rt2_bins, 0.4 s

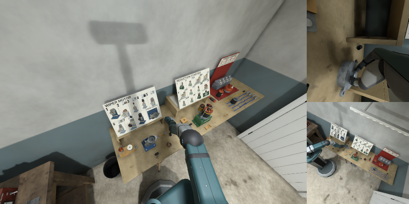R 388 633 35, 67 21 -71, -30 95 0, 10, tips 15 29 124, 15 63 126, 7 44 68. Base. Head 62 50. Camera -24 241 961, 30 57 -77, 88 -47 0

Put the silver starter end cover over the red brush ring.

0 128 128 157 128 128 128 255 128 128 128 128 128 128 128 128 126 128 128 128 128 128
